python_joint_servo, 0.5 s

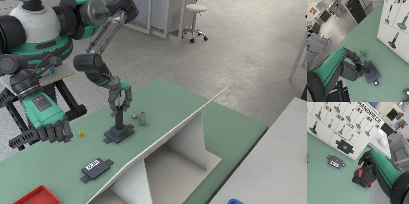R joints 100 70 -81 118 -112 70 -128, 531 -237 151, 3 7 -100, 100 0 3, 11, tips 17 28 106, 18 65 108, 7 43 74, -10 41 66, -21 39 59. L joints 121 0 -114 76 101 -107 153, 504 13 114, 1 -1 -100, -7 -100 1, 20, tips 16 -27 124, 24 -60 125, 6 -64 125, -10 -42 56, -22 -42 51. Torso joints 220. Base. Camera 1066 -528 656, -51 66 -55, 76 64 6
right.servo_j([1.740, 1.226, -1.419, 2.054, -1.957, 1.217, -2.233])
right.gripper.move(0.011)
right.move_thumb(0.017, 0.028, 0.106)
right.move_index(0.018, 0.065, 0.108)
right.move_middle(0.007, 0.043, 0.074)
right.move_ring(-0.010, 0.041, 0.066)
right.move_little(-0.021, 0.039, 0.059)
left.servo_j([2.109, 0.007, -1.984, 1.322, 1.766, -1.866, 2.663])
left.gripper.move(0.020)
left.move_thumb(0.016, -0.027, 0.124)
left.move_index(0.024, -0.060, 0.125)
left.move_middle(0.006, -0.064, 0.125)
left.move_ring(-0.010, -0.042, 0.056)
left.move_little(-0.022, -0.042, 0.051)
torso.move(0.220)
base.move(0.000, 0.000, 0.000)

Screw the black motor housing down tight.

right.servo_j([1.739, 1.226, -1.419, 2.053, -1.957, 1.217, -2.234])
right.move_thumb(0.017, 0.028, 0.107)
left.servo_j([2.073, -0.023, -1.971, 1.228, 1.844, -1.934, 2.804])
left.gripper.move(0.030)
left.move_thumb(0.015, -0.022, 0.124)
left.move_index(0.023, -0.068, 0.125)
left.move_middle(0.007, -0.070, 0.125)
left.move_ring(-0.010, -0.041, 0.057)
left.move_little(-0.022, -0.041, 0.052)
